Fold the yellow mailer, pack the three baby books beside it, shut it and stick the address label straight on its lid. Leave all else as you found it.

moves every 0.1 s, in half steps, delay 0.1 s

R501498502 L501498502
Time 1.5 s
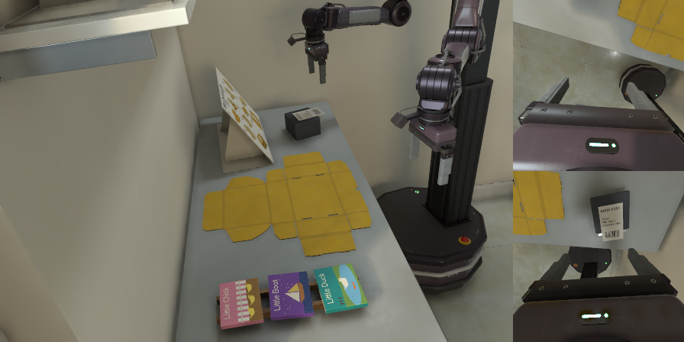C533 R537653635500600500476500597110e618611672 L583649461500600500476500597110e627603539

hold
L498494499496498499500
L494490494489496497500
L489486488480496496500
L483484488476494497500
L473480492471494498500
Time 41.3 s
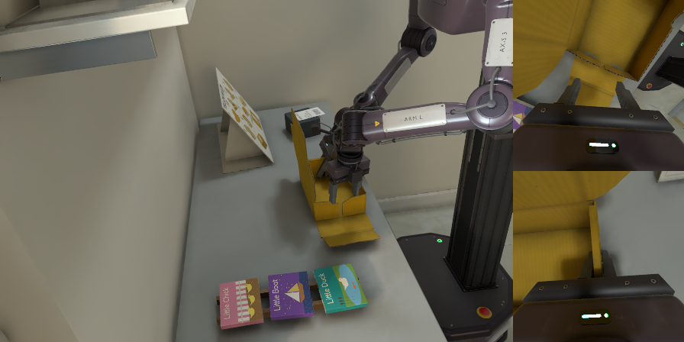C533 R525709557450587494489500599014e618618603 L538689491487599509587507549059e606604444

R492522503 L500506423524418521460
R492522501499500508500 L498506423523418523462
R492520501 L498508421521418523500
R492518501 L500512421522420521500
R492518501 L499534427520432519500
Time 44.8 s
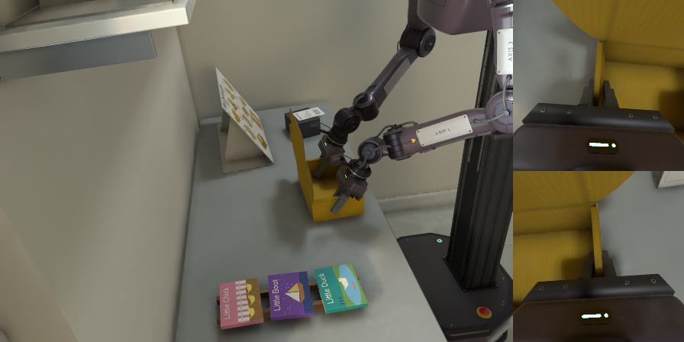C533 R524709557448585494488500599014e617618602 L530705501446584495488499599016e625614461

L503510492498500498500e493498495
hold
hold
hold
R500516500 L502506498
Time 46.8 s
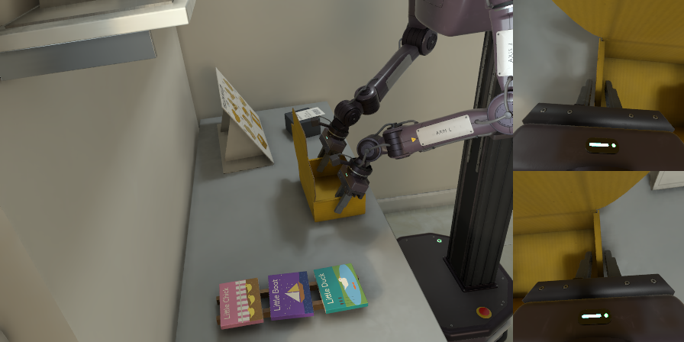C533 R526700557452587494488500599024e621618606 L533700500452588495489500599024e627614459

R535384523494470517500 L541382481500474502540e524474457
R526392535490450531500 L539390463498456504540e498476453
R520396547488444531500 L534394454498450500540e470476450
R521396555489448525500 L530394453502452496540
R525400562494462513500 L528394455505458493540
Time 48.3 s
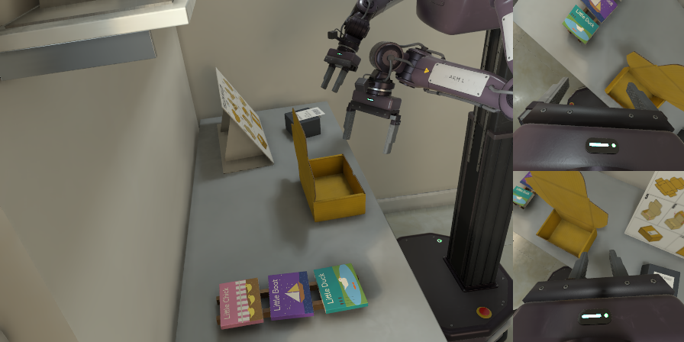C533 R541644585450576460437500578040e639581656 L551640482475594477433500574110e616595430

R506498501
hold
R504500499
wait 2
B499503496
B498513483
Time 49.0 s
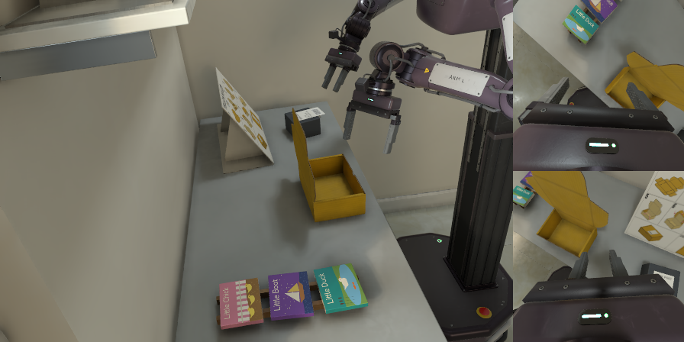C533 R542644585449576460437500578040e639581656 L551640482475594477433500574110e616595430

B496527466
B494540452
B493548442
B493552436
B493551436
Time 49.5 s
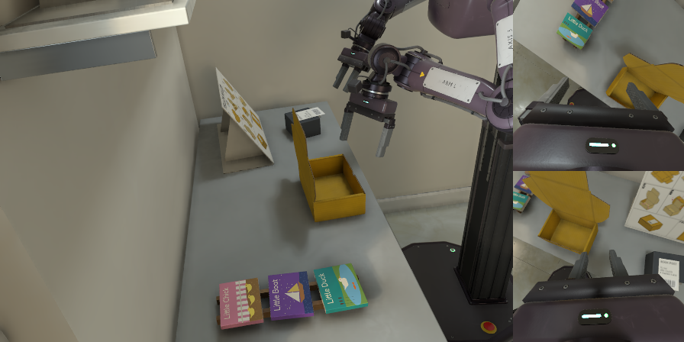C533 R552644582444576467449500586040e659581638 L546640478471594481444500583110e605594417

B494546442
B495537453
B496525468
B498511485
hold
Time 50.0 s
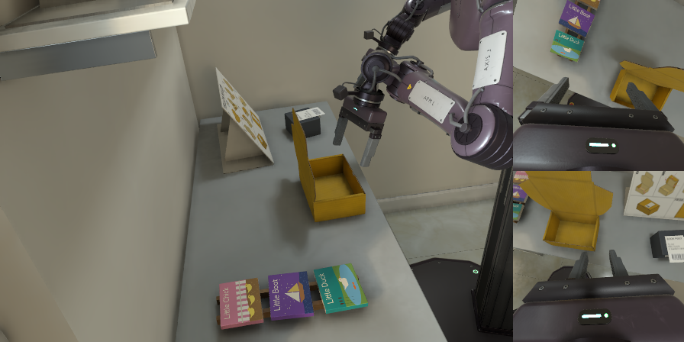C533 R565644574439576479467499594040e681581609 L539641473468594487461500592110e584595404

hold
hold
hold
hold
hold
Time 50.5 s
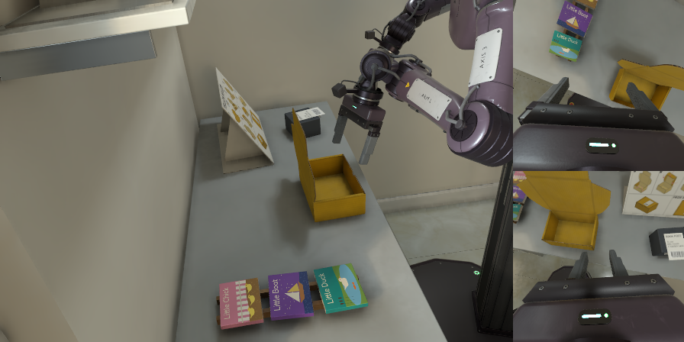C533 R566644576439576479468500595040e682581609 L539640475468594487462500592110e583595404

hold
hold
hold
R502500500 L502500500
R502508498e498510500 L502508498e500510500
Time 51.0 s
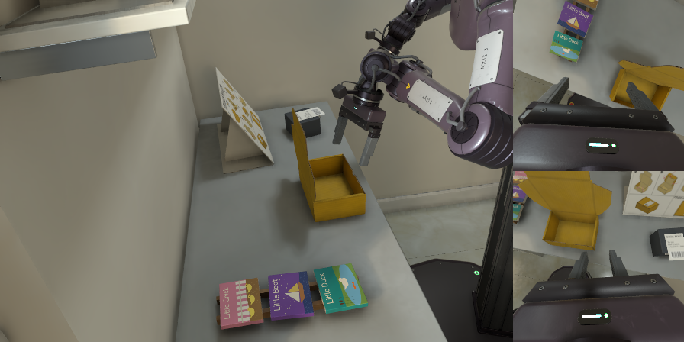C533 R566644575439576479468500595040e682581609 L539640474468594487462500592110e583595403

R502520498e498522500 L502520498e500522500
R502530500e500534500 L502530500e498534500
R502540500e500540500 L502540500e500542502
R502550500e500544498 L502550500e505546503
R502548500e500544498 L502548500e505544503
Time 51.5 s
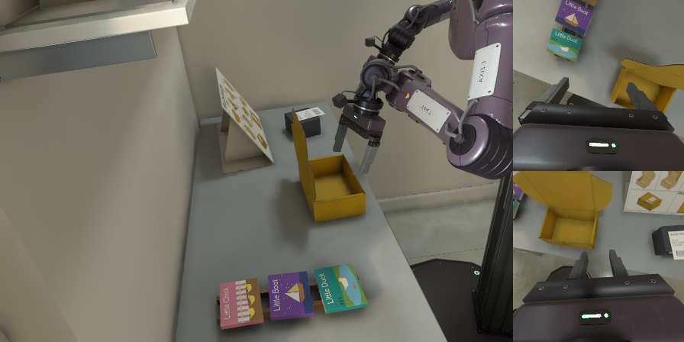C533 R566651575439576479468500595040e682587608 L539647474468594487462500592110e583601404

R502540498e500542500 L502540498e500542502
R502536498e498540500 L502538498e500540500
R502538500e498540500 L502538498e500540500
R502540500e500540500 L502540500e500542502
R502538500e498540500 L502538500e498540500
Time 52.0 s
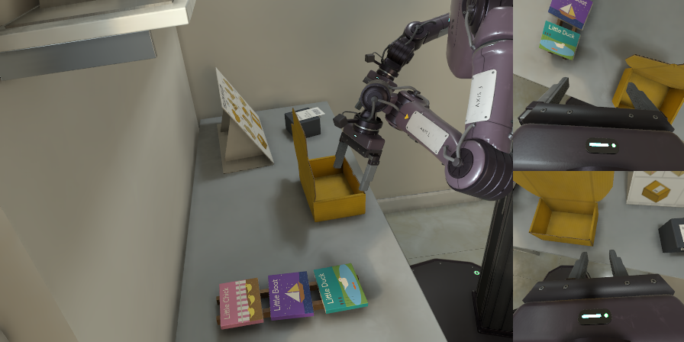C533 R566664575439576479468500595040e682599608 L539660474468594487462500592110e584613404

R502536500e498540500 L502538500e498540500
R502538498e498540500 L502538498e500540500
R502538498e498540500 L502538498e500540500
R502536500e498540500 L502536500e500540500
R502536500e498540500 L502538500e500540500
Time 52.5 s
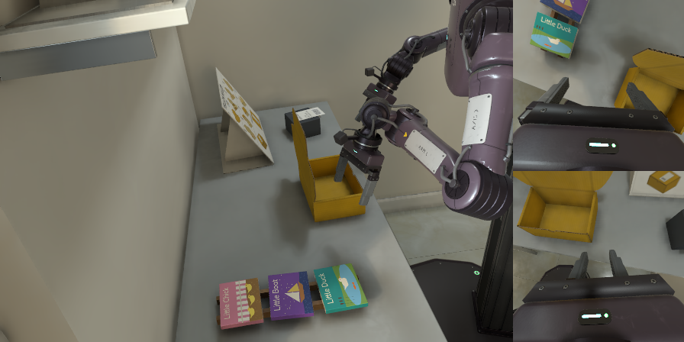C533 R566675575439576479468500595040e682610608 L539671474468594487462500592110e584624404

R502540500e498540500 L502540500e500540502
R502538500e498540500 L502538500e500540500
R502534498e498540502 L502534500e498540500
R502528498e499538504 L502528498e496538499
R502518500e499528504 L502518498e496528499
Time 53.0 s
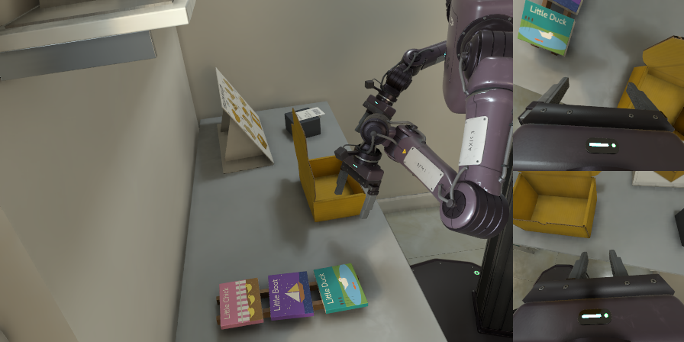C533 R566686575439576479468500595040e682621608 L539682475468594487462500592110e584635404

R502508500 Le498512500
hold
L502502500
hold
hold
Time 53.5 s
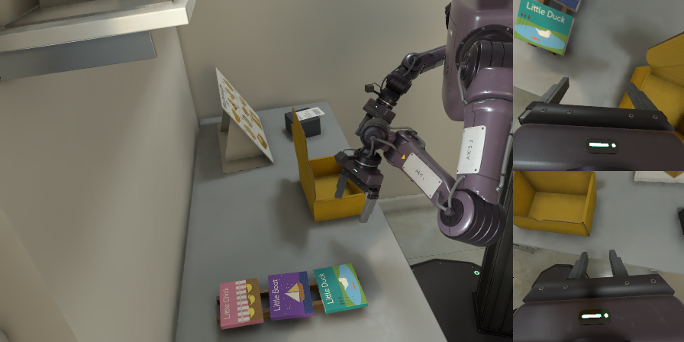C533 R566688575439576479468500595040e682625609 L539684474468594487462500592110e583638403

L493502469502466500500
L484502440506432499500
L482502430506420499500
L483504432505422497500e507500496
L481502435505428497500e529514502
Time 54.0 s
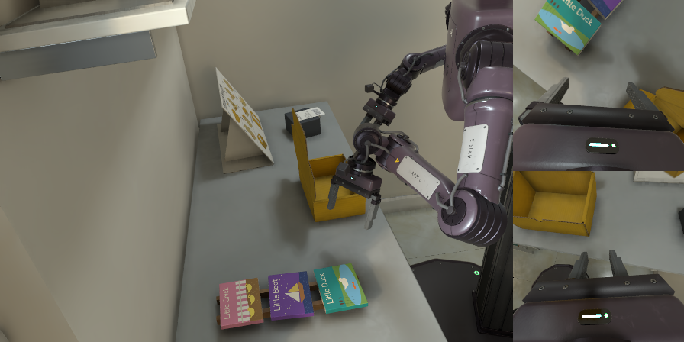C533 R566688575439576479468500595040e682625609 L536685464476595478428498569110e583637402

L482502438505436497500e558534512
L480502431506440499500e580550529
L472504414506442499500e585558549
L460506404505448497500e559554563
L439508411505460497500e504540563
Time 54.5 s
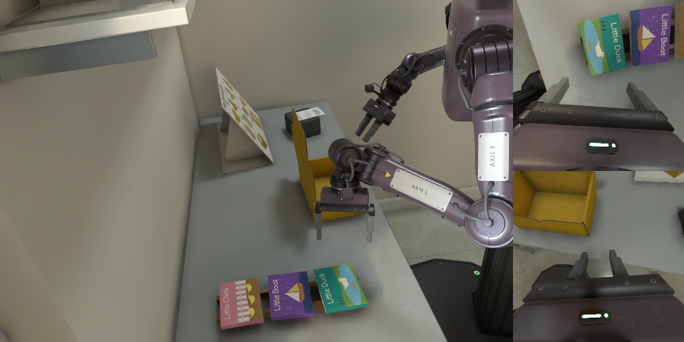C533 R566688575439576479468500595040e682625609 L530686445495597475401498513110e600647408

L414510429506474499500
L393508452502486500500
L382506469500494502500
L379506480
L377506489
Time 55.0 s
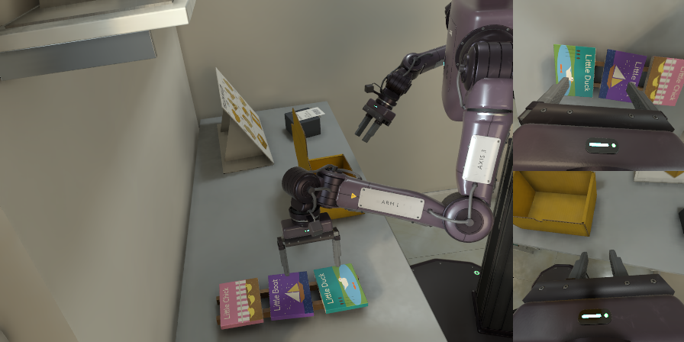C533 R566688575439576479468500595040e682625609 L506689427504598480401501488110e587653423

L375504493
L377504493
L381502492498504502500
L392500493
L434496496
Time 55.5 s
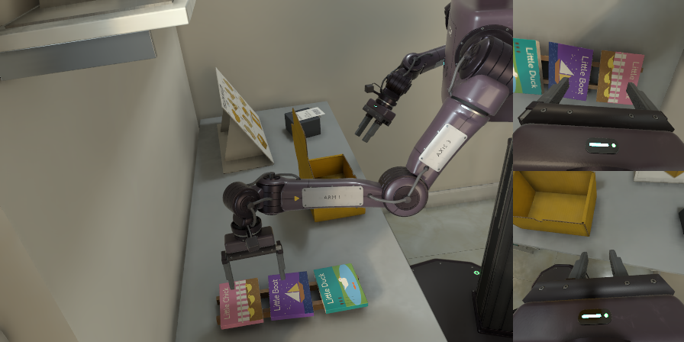C533 R566688575439576479468500595040e682624609 L473692424504598480401502488110e559642439

L475494499
hold
L500494500
hold
hold
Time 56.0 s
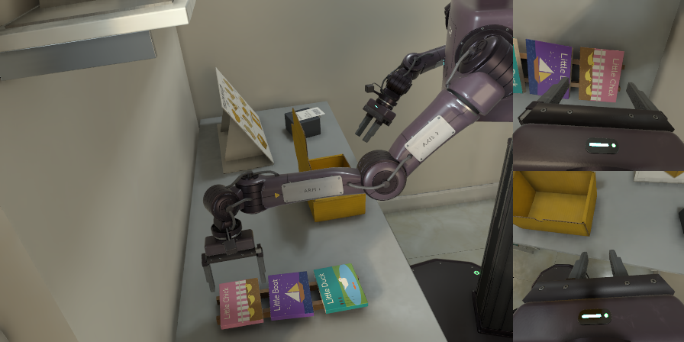C533 R566688575439576479468500595040e682624608 L464692423503598479401500489110e551636442

hold
L500496500
hold
hold
hold
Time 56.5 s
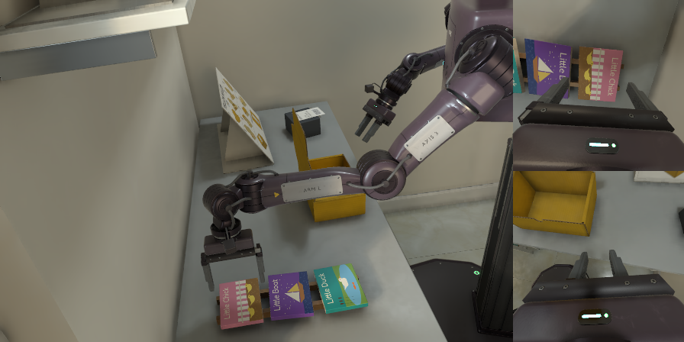C533 R566688575439576479468500595040e682624608 L464692424502598479401500489110e551636442

L502524500e500500502
L500550498
L500560498
L498554498
L500536500
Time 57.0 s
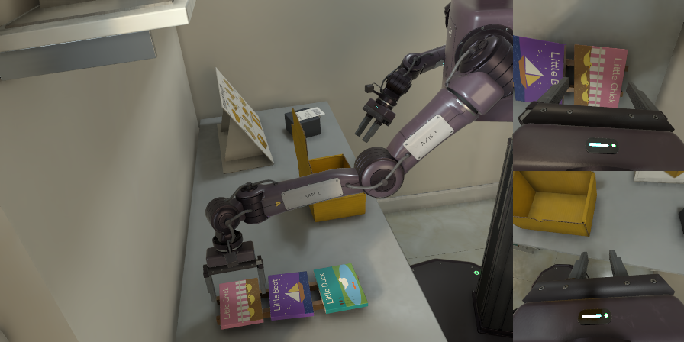C533 R566688575439576479468500595040e682624608 L463702423503598479401501489110e550635444

L502516500500502502460
L502504500500502502460
L504502499500500500460
hold
L502498500500500500490
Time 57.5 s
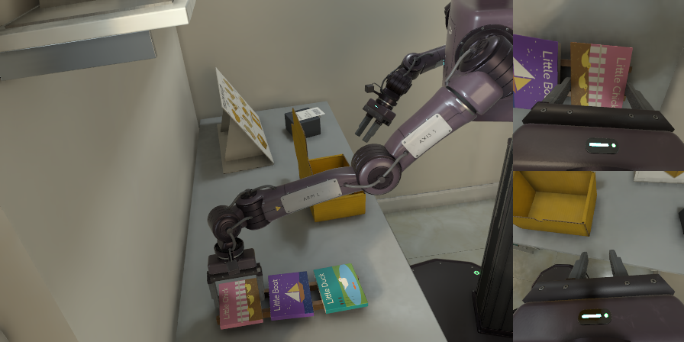C533 R566688575439576479468500595040e682624608 L463706423502598479401500490099e549633445

L502498500500500500490
L502498500500500500490
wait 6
L506498499
hold
hold
hold
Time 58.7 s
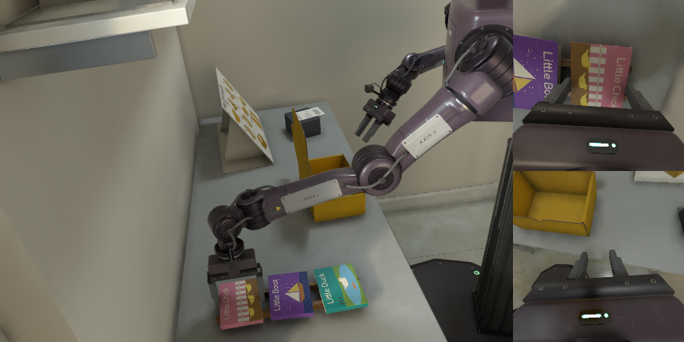C533 R566688575439576479468500595040e682624608 L463706423502598479401500490099e549634445

L508468498
L520444500
L556456502500504502500
L594484506500506500500
L612496508500506498500
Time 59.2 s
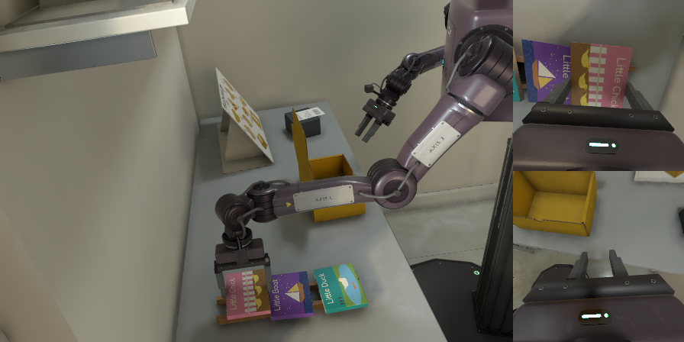C533 R566688575439576479468500595040e682624608 L472699423501598479400499492099e557641442

L608500507500506498500
L585514505500506498500
L556524504
L529520502
L510512500500500500510
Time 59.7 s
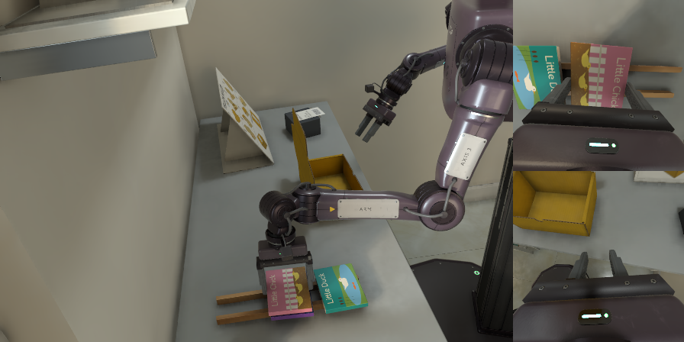C533 R566688575439576479468500595040e682624609 L494702425501598479400500496099e581654435

hold
L502502500
hold
hold
hold
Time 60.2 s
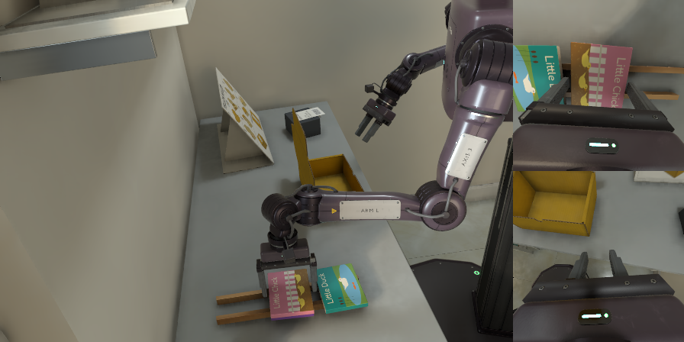C533 R566688575439576479468500595040e682624609 L494703425501598479400500496109e582655435

hold
hold
L502510500
L502520500500500500460
L502516500500500500460
L500504500500500500460
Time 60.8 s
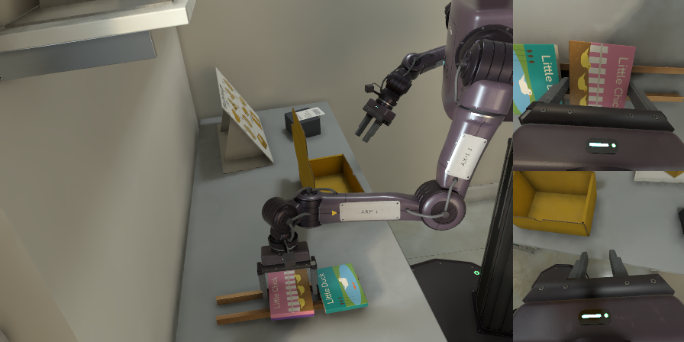C533 R566688575439576479468500595040e682624609 L494706425501598479400500496109e582655436

hold
hold
L502500498500500500460
L502500498500500500490
L502500498500500500490
L502500498500500500490
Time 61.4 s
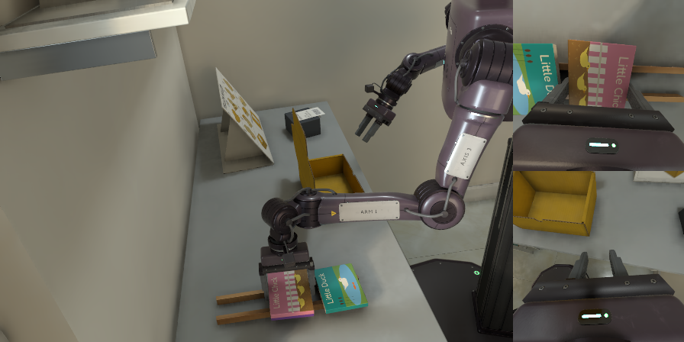C533 R566688575439576479468500595040e682624609 L494706425501598479400500496099e582655436

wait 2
L508470500
L521444501
L554454504500496502500
L590482510500492500500
L608494515500492500500
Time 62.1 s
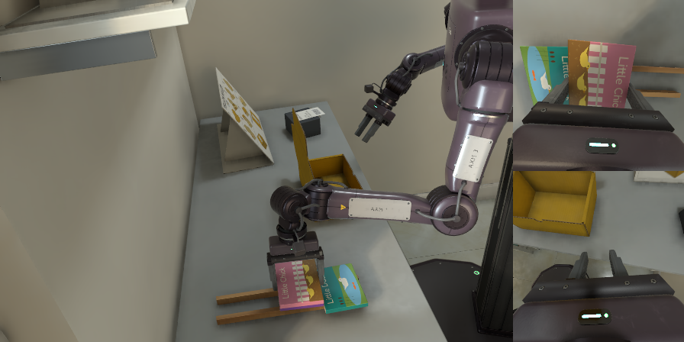C533 R566688575439576479468500595040e682624609 L502699426501598479400500494099e587656431

L605500513500492500500
L582512510500492498500
L553522507
L526520505
L509512502502498500510
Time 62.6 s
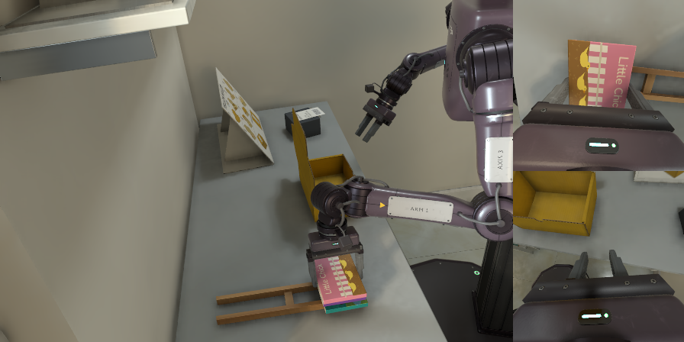C533 R566688575439576479468500595040e682625609 L524702429503598479401500489099e607656424

L502506500
hold
hold
hold
hold
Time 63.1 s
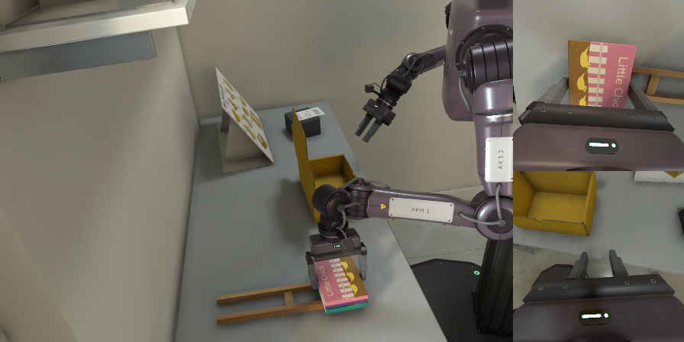C533 R566688575439576479468500595040e682624609 L524703429503598480401500488109e608657425

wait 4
L502500498
hold
L502500500
hold
hold
L502512500
L502522500500500500460
L500516500500500500460
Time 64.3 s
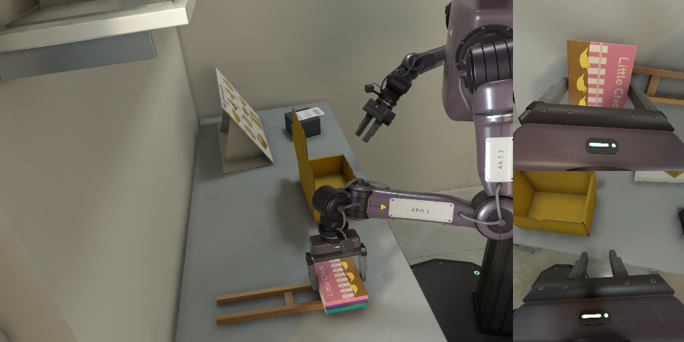C533 R566688575439576479468500595040e682625609 L524704429503598480401500488109e608657426

L500504498498500500460
hold
L502500500500500502490
L502500500500500502490
L502500500500500500490
